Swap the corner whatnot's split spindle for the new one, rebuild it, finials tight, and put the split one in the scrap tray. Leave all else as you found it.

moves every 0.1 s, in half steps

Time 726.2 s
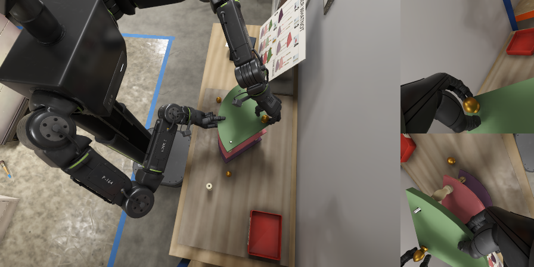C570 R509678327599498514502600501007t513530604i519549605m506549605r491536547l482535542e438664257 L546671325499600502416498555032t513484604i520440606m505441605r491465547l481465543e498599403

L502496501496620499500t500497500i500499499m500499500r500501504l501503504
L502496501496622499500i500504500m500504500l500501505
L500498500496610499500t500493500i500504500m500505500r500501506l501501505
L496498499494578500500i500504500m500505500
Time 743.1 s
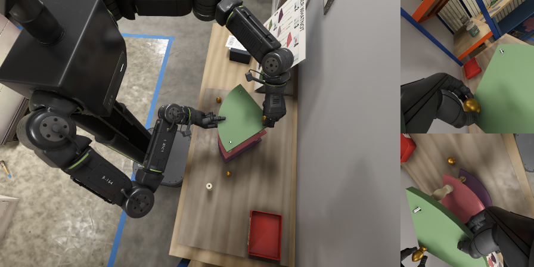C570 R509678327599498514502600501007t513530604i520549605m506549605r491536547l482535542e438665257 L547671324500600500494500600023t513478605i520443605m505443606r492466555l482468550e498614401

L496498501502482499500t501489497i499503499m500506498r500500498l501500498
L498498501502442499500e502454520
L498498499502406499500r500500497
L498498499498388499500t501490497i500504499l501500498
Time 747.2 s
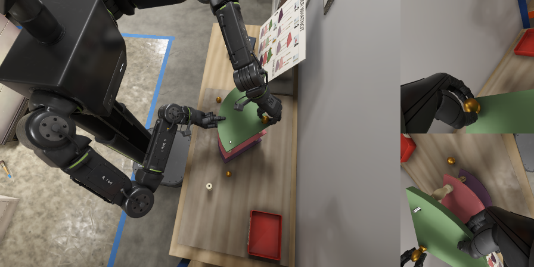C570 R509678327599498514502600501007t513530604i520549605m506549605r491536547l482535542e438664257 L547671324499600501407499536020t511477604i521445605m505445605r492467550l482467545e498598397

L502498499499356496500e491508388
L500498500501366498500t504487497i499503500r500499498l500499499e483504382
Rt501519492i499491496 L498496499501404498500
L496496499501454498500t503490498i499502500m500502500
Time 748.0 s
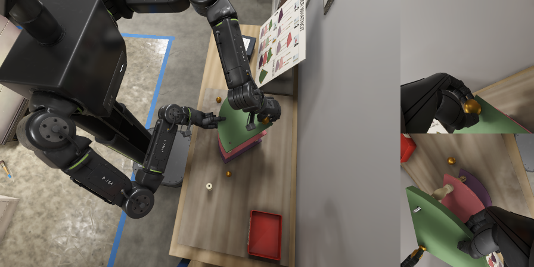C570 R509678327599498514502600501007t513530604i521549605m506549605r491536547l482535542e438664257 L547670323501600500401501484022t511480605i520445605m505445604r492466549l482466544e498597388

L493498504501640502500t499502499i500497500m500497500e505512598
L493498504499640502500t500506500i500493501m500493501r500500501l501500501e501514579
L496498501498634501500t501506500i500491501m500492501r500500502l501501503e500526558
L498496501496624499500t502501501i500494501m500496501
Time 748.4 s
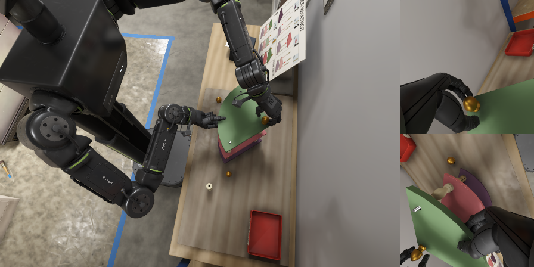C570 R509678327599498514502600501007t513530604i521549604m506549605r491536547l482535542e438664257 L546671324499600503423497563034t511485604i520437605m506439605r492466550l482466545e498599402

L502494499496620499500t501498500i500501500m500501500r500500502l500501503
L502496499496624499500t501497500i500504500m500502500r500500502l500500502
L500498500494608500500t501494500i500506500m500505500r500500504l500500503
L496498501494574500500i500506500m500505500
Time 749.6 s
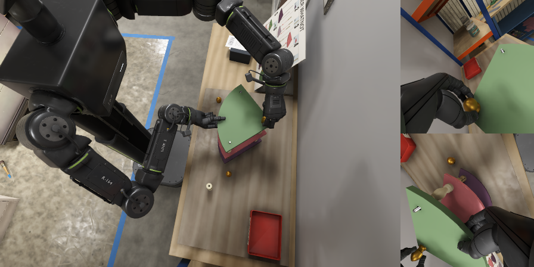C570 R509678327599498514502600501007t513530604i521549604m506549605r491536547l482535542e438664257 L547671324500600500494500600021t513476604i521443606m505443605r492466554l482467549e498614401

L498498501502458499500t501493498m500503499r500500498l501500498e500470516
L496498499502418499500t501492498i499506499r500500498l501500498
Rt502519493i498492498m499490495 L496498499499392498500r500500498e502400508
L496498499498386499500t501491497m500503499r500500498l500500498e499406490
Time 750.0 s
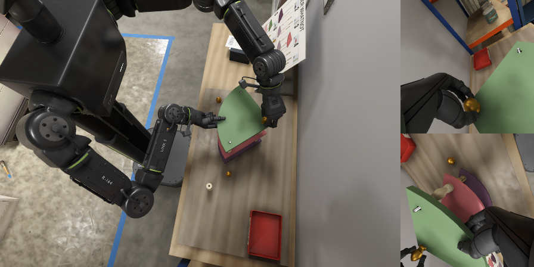C570 R509678327599498514502600501007t513530604i521549604m506549605r491536547l482535542e438664257 L547671324500600502469498595020t512476604i521444606m505443605r492466552l483467547e498606404

L496498499496382499500t501490497i498507498m500504499r500500498l500500498e499432473
L497498497496374501500t502488497r500500498
L499498498498364499500t503489497m500505499r500500498l500500498
L501496498497360497500i499507498r500500498l500499498
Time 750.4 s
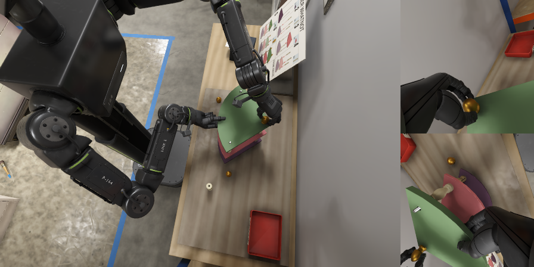C570 R509678327599498514502600501007t513530604i521549605m506549605r491536547l482535542e438665257 L546671323499600501413498548020t511476604i520444606m505443605r492466549l482467545e498597399

L501496498499356496500r500499498e495510402
L501498498501356496500e488514383
L499496496501376498500
L495496497501416498500
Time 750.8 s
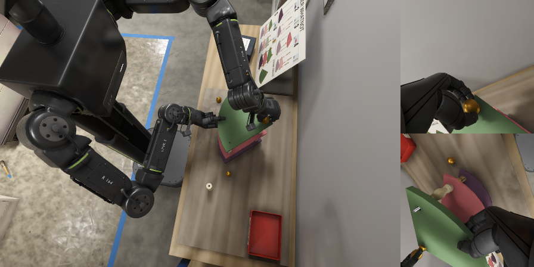C570 R509678327599498514502600501007t513530604i521549605m506549605r491536547l482535542e438665257 L547670323500600500403500474020t511477604i520446605m505444605r492465548l482466543e497598383

L494498500500476500500t502493498i499503499m500501499
L494498502500544500500t501499500i500501500m500501500e505488534
L493498504501596502500t501501500i500499500m500499500
L493498506501626502500t500502500i500499500m500499500e513496604
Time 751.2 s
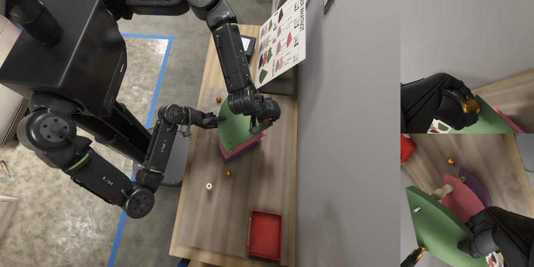C570 R509678327599498514502600501007t513530604i521549605m506549605r491536547l482535542e438665257 L547670323500600500402500480022t512478604i521445606m505443605r492465548l482466543e497598384

L493498506501638502500t500502500i500498500m500498500
L495498505500642500500t500503500i500497500m500497500
L497498503498638501500t500507500i500491500m500492500r500500502l500500501
L499496502498630499500i499491499r500501505l500501504
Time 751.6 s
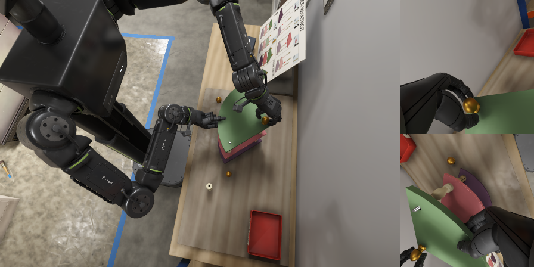C570 R509678327599498514502600501007t513530604i521549605m506549605r491536547l482535542e438665257 L546671323499600502416498554029t512481604i521440606m505439605r492465548l482466544e498599400

L500496500496622499500t501501500i499497499m500499500
L502496499496620499500i499503500m500503500r500501503
L502498499496622501500i500501500m500501500r500500504l500500504
L498498501496598501500t500495500i500504500m500505500
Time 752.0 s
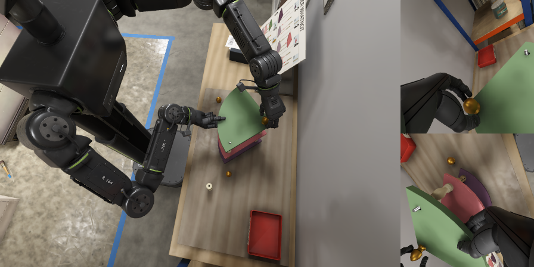C570 R509678327599498514502600501007t513530604i521549605m506549605r491536547l482535542e438665257 L546670323500600502459498591033t512483604i520437605m505438605r492466552l482467547e498609404

L496498499496562501500i500505500m500505500
Rt503519492i498491496m498490495 Li500504500
L496498501498510501500t500497500i500504500m500505500
Lt500497500i500504500m500505500
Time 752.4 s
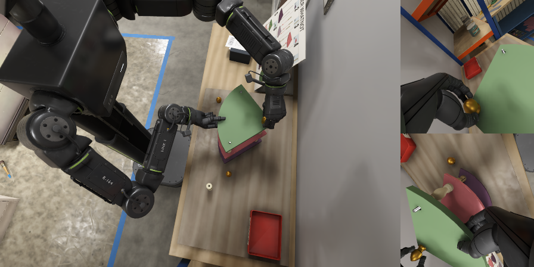C570 R509678327599498514502600501007t513530604i521549605m505549605r491536547l482535542e438665257 L546670323500600500493500600024t512479604i520441605m505443605r492466555l482467550e498614401

Lt500497500i500504500m500501500
Lt500501500i500504500m500500499
Lt500498500i500501500m500503499
L496498501499484498500t501493498i499502499m500506498r500500498l500500498
L498498501501446498500t501491498i499503499l501500498e503464520
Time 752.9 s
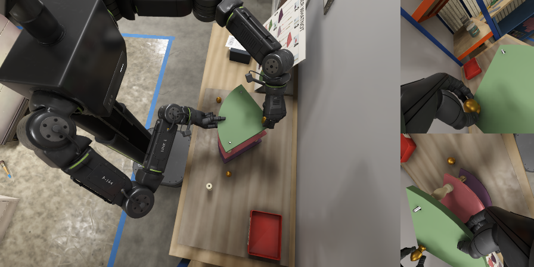C570 R509678327599498514502600501007t513529604i521549605m504549605r491536547l482535542e438665257 L546670323500600500493500600022t512478604i520444605m505444605r492466555l482467550e498614401

L498498499501408498500i499504499r500500497
L498498499499386498500l501500498e502402501
L498498499498382499500t501490498i500505499m500506499r499500498e500418485
L498498499496376501500t501489497m500506498r499500498l500500498
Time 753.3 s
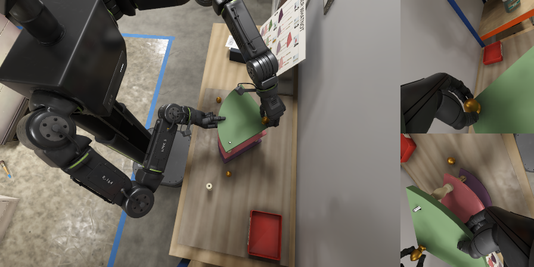C570 R509678327599498514502600500007t514530604i521549605m504549605r491536547l482535542e438665257 L547670323501600502443499582020t512477604i520444605m505445605r492466552l483467547e498602403

Rt502519493m500491496 L499498498496370499500t501488497i499505499r500500498l500500498
L501498498498362499500t502488497r500500498
L502498499499358496500r500500498l500500498
L502498499499356496500t503488497r500500498e493510394
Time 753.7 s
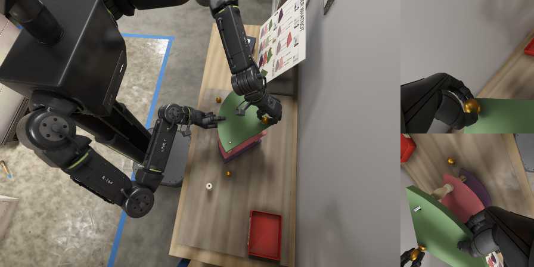C570 R509678327599498514502600500007t514530604i521549605m505549605r491536547l482535542e438665257 L547670323499600501403499524020t511478604i520445605m506445605r492466550l482467545e498598394

L500498500499358496500e485506380
L498496501501390498500r500499498l500499499
L496496499501436498500t503489497i500502499m499504498r500499499
L496498501502504499500t501495499i500501499m500502499
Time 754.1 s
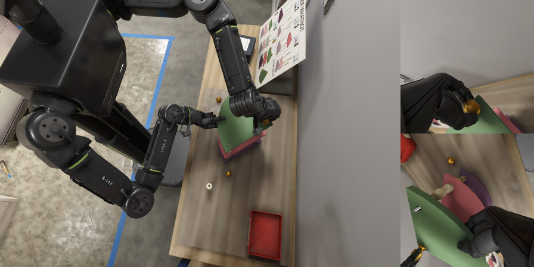C570 R509678327599498514502600501007t514530605i521549605m505549605r491536547l482535542e438665257 L547670323500600500407500464020t511478604i519446605m506446605r492466548l482467544e496599379

L495500504501566502500t500501500i500499500m501500500r500501501l500501501
L493498506501610502500m501499500
Rt501519492m500491495 L491498507501632502500t500502500i500498500m500498500
L491498505501640502500t500502500i500498500m500497500
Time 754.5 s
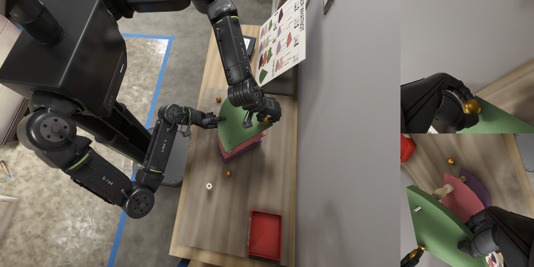C570 R509678327599498514502600501007t513530605i521549605m505549605r491536547l482535542e438665257 L547670323500600501400500496023t511480604i520444605m506445605r492467549l482467545e498597390

L493498504499642502500t500504500i500495500m500495500
L494498502498638501500t501506500i500491500m500492500r500500503l500500502
L498496501496630499500i500491500l501500503
L500496500496624499500t501499500i500499500m499500500
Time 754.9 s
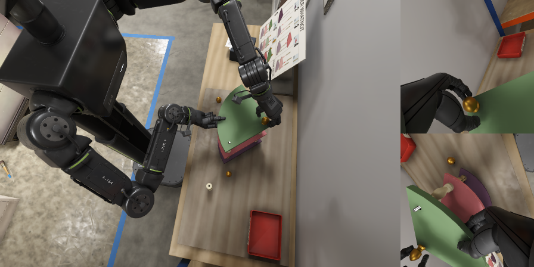C570 R509678327599498514502600501007t513530604i521549605m505549605r491536547l482535542e438665257 L546671323499600502431498573037t512485604i520435605m506437605r492467551l482467546e498600402

L502494501496626499500i500503500r500500502l500500502
L500496500496614501500t501494500m500504500r500499504l500500503
L498498501494582502500t500494500i500505500m500505500
Li500505500m500505500
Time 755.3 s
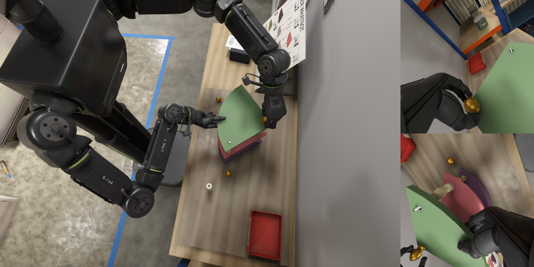C570 R509678327599498514502600501007t513530604i521549605m505549605r491536547l482535542e438665257 L547670323500600502486498599029t513481604i520439605m505440605r492466555l482467550e498613401

L496498499498518499500t500496500m500505500
Lt500496500i500505500m500499500
Lt500496500i500505500m500499500
Lt500500499i500501500m500501500
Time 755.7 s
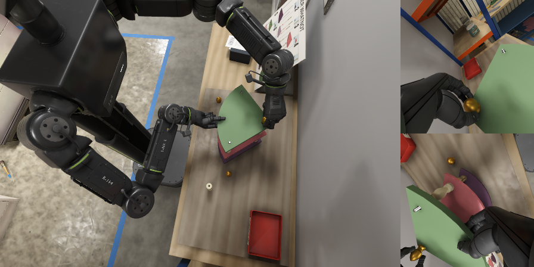C570 R509678327599498514502600501007t513530604i521549605m505549605r491536547l482535542e438665257 L546670323500600500494500600022t512477605i520443606m505442605r492466556l482467550e498614401

Lt501496499i500502499m500505499r500500499l500500499
L497498503500498500500t501492498i499504499m500506499r500500497l501500498
L498498501500466500500e500474515
L498498501500426500500l501500498
L498498499499396498500m500505498r500500498l500500498
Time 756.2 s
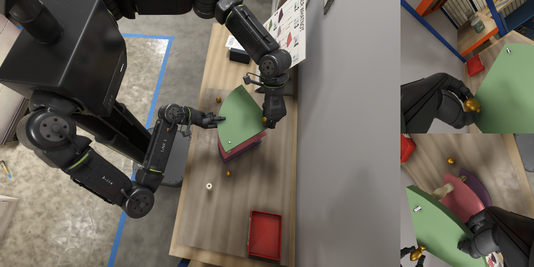C570 R509678327599498514502600501007t513530604i521549605m505549605r491536547l482535542e438664257 L547670323500600501480499598021t513477604i520443605m505444606r492466553l483467548e498611402

L496498499498386499500t501491498i500505499r500500498l500500498e501416498
L495500497498382501500t501490497m500505498r500500498l500500498e498434480
L497498497496376501500t501489497i499506498r500500498l500500498
L499498498498366499500m500506498r499500498
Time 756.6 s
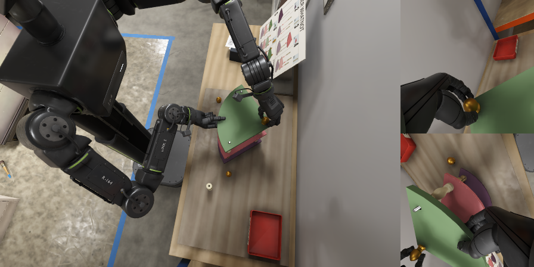C570 R509678327599498514502600501007t513530604i521549605m505549605r491536547l482535542e438665257 L546670323499600502425498566020t512476604i520444605m505444605r492466551l482467546e498599401

L501498498497360497500r499500498l500499498
L502496499499356496500t503489497i499505499r500500498e496506405
L502498499499356496500r500499498e489508389
L500498500501368498500e483506380
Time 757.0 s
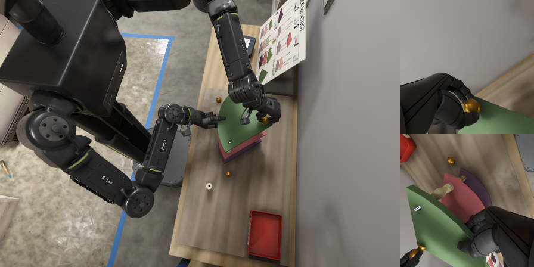C570 R509678327599498514502600501007t513530604i521549605m505549605r491536547l482535542e438665257 L547670323499600500400499496020t512478604i520445605m506445605r492466548l482466544e498599389

L498498499501408498500i499503499m500503499l500499499
L496496499502462499500t502491498i500502499m500502499
L494498502502532499500t501498500i500501500m500501500l500500501
L495498505501586502500t501501500i500499500m500500499l500501501
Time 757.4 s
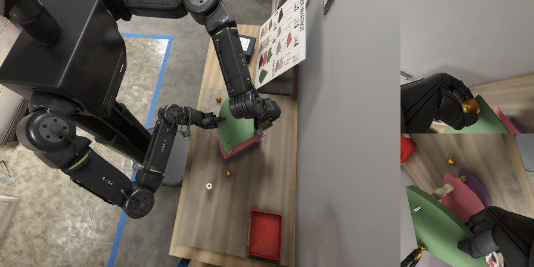C570 R509678327599498514502600501007t513530604i521549605m505549605r491536547l482535542e438665257 L547670322500600500407501464021t511478604i520445605m506445605r492465548l482466543e496598380

L493498506501622502500t501502500i500498500m500499500
L493498506501636502500t500502500i500498500m500498500
L493498504500642500500t499502500i500497500m500497500
L495498504498640501500t500506500i500493500m500492500r500500501l501500501
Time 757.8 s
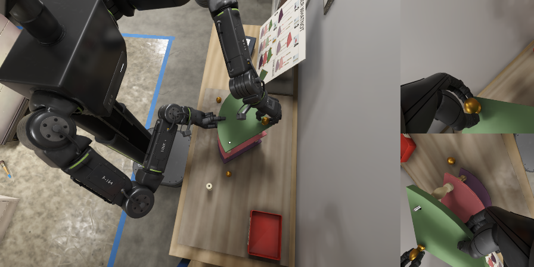C570 R509678327599498514502600501007t513530604i521549605m505549605r491536547l482535542e438665257 L546670323500600502405499532026t512481605i520442605m505443605r492465548l482466544e498597395

L496496501498634501500t500506500i500492500l500500502
L501496502496626499500t500501500i500497500m500498500r500501505l500500503
L500496500496624499500i500502500r500500504l500500503
L502496499496626499500t500497500i500501500m500501500r500501506l501501504
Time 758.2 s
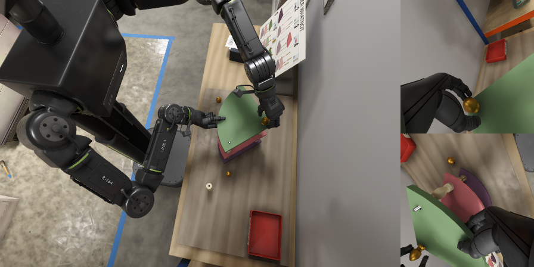C570 R509678327599498514502600501007t513530604i521549605m505549605r491536547l482535542e438665257 L546670323500600503450498586034t512484605i520437605m505438605r492466552l481467547e498604404

L498496501494602502500t500494500i500504500m500505500
L496498499494566502500i500504500
Lt500495500m500505500
Lt500496500i500504500m500505500
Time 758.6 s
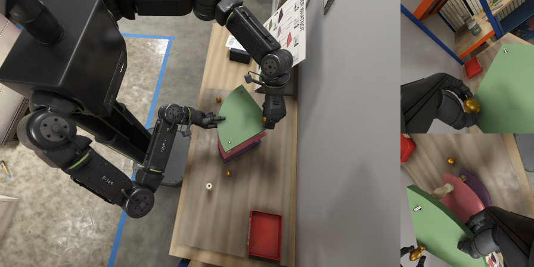C570 R509678327599498514502600501007t513530604i521549605m505549605r491536547l482535542e438665257 L546670323500600500492500600025t512478605i520441605m505442605r492466555l482468550e498614401

L496498501t500496500i500504500m500499500
Lt500501500i500504500m500499500
Lt500499499i500501500m500502499
Lt501494498i500502499m500506498r500500499
L498498501500488500500m500505499r500500498l500500498
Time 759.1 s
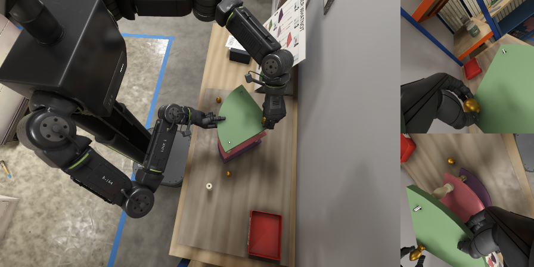C570 R509678327599498514502600501007t513530604i521549605m505549605r491536547l482535542e438665257 L546670323500600500494500600022t512477604i520443605m505443605r492466555l482468550e498614400

Ri497490496 L498498501502452499500i499503499e502466516
L498498499502414499500t501493499m500504499r500500497l501500498
L498498499499390498500t501492499m500505499l501499498
L498498499498384499500t501491498i499504499r500500498e500422492
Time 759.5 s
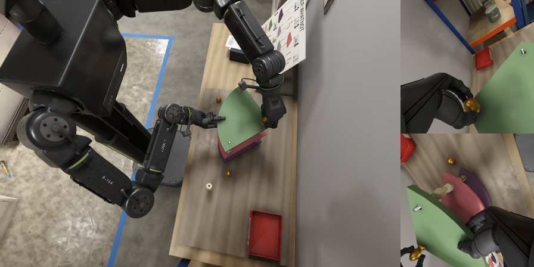C570 R509678327599498514502600501007t513530604i519549605m505549605r491536547l482535542e438665257 L547670323500600502459498591021t512477604i520443605m506444605r492466552l483467547e498606403

L497498497496380499500t501490497i499505499m499505498r500500498l500500498
L497498497496372499500t501488497r500500498l500500498
L499498496497364497500t502489497r500500498
L501496498499358496500r500500498l500500498e497500416
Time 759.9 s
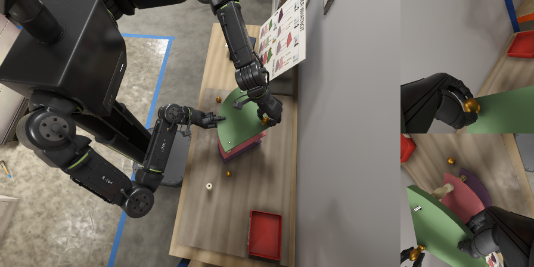C570 R509678327599498514502600501007t513530604i519549605m505549605r491536547l482535542e438664257 L546670323499600501411499545020t511476604i520444605m505444605r492466550l482467545e498598398

L503496497499356496500r500499498l500499498e493508394
L502496499499356498500e485506380
L499496498501384498500
L496496499501426498500t504488497i500502499m500503499
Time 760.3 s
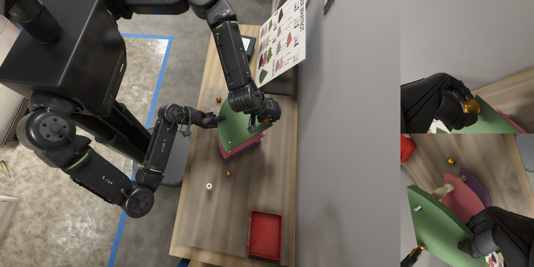C570 R509678327599498514502600501007t513530604i519549605m505549605r491536547l482535542e438665257 L547670322500600500404500472020t510478604i519445605m505446604r492466548l482466543e497599382

L496498501501492498500t502494499i500501500m500501500e496492485
L495498504500556500500t501500500i500499500m500500499
L495498505501604502500t500501500m500499500e515496591
L493498506501628502500t500502500i500498500m500498500
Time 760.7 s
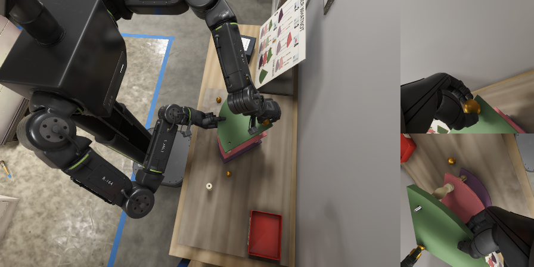C570 R509678327599498514502600501007t513530604i519549605m505549605r491536547l482535542e438665257 L547670322501600500401501484023t511479605i519444605m505445604r492466548l482466543e497597384

L493500506501638502500t499502500i500498500m500498500
L493498506501642502500t500503500i500496500m500497500e503512593
L495498504498638501500t501507500i500493500m500493500r500501503l500501502e502516566
L497496503498630501500i500492501m500493501l500501504
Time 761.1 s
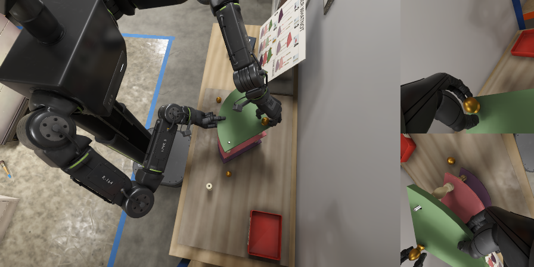C570 R509678327599498514502600501007t513530604i519549605m505549605r491536547l482535542e438664257 L546671323499600502418498557030t511482605i519439605m505441605r492466549l482466544e498598399

Rt500519492m499491496 L500496500496624499500t501500500i500499500m501499500l500501504
L502494499496626499500t501497500i500502500m501501500r500499504
L500496500494620502500t501495500m501503500r500500505l500500504
L498498501494588502500t501494500i500504500m500504500
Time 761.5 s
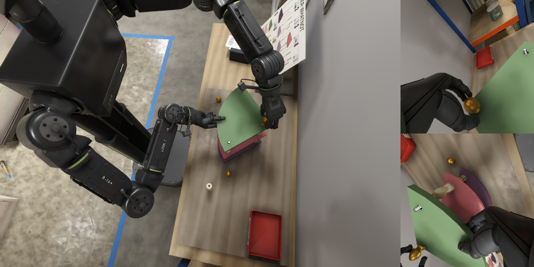C570 R509678327599498514502600501007t512530604i519549605m505549605r491536547l482535542e438664257 L546670323500600503464497593033t512483605i519438605m505439605r492466552l482467547e498609403

L496498499494552502500i500504500m500504500
L496498501498522499500t500496500i500504500m500505500
Lt500496500i500504500m500504500
Lt500496500i500504500m500499500
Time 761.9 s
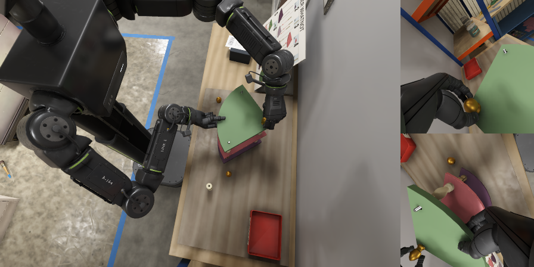C570 R509678327599498514502600501007t512530604i519549605m504549605r491536547l482535542e438665257 L546670323500600500494500600023t512478605i520442605m506443605r492467556l482467550e498614400

Lt500501500i500502500
Lt500496499m500503499r500500499l501500499
Lt501492498i500503499m500506499r500500498l501500498
L498500501500474500500t501494498i500502499m500504499r500500497
L498500499500434500500t501494498i500503499l500500498e502452522
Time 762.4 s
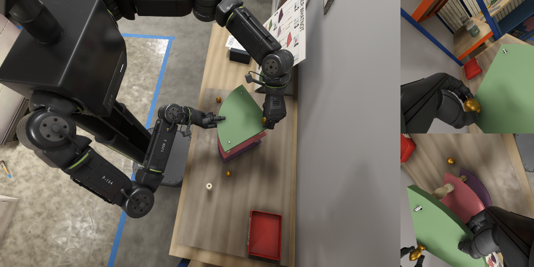C570 R509678327599498514502600501007t512530604i519549605m504549605r491536547l482535542e438665257 L546670323500600501492499600021t513477604i520443605m506444605r492467554l483467549e498614400

L497498497500400500500t501492498m499504499r500500497l500500498
L495498497498386499500i499503499l500500498
L495498497498384499500t501490498i499504499r500500498l500500498e499426482
L497498497498378499500t502489497i499505499r500500498l500500498
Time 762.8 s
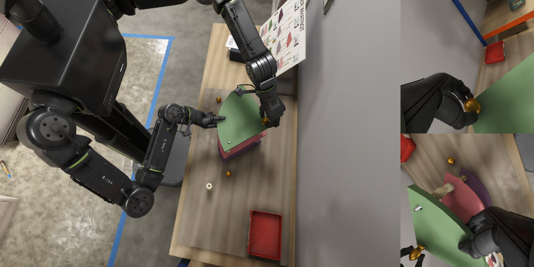C570 R509678327599498514502600501007t512530604i519549605m504549605r491536547l482535542e438665257 L547670323500600502446499584020t512477604i520443605m505445605r492467552l482467547e498600402

L499498498498368499500t502488497m500504498r500500498
L501498498497360497500r499500498l500499498
L501496498497356497500r499499498
L501496498499356496500e490510391
